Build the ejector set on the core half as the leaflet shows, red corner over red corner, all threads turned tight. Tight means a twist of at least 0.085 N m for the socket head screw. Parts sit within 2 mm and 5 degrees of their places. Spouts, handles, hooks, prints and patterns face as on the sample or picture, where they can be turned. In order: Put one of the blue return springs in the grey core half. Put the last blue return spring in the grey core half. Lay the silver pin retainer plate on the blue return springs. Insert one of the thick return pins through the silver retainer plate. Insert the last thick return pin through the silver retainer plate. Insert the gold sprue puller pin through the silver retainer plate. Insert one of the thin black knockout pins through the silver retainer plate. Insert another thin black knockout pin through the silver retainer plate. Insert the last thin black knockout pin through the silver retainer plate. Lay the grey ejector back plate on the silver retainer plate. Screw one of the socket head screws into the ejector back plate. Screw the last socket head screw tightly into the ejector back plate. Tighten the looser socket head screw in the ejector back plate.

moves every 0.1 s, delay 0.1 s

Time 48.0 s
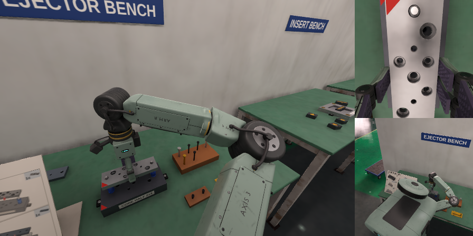C529 R463598328500600500457500590058e550556312

R501506500500500500512
R501503500
hold
hold
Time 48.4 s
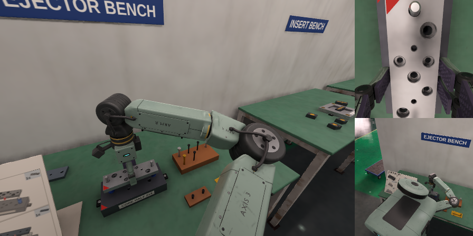C529 R463600329500600500457500590067e550557312

hold
hold
R500494500
R500487500
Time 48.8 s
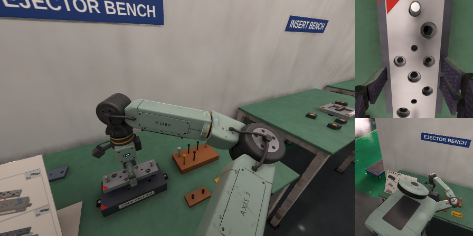C529 R463600329500600500457500590070e550557312

R500478500
R500474500
R503475502500505500500
R506481505500510500460
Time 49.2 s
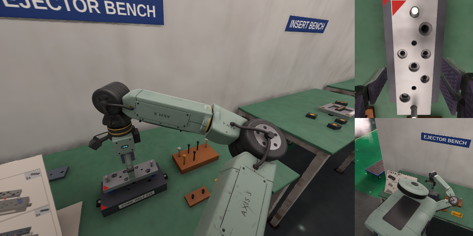C529 R463590329500600500459500591070e549552311

R512489511500518500460
R517497514499525500460
R520501517499531500500
R522502518500534499500
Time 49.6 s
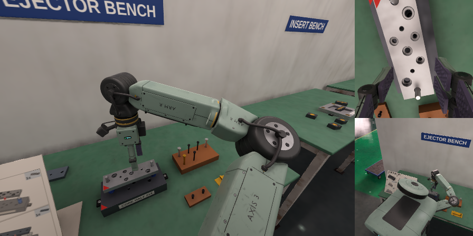C529 R469587334499600499491501600045e552549306

R522502519501535499500
R522503519501534500500
R523503519500535500500
R522503518500534500500e509504494
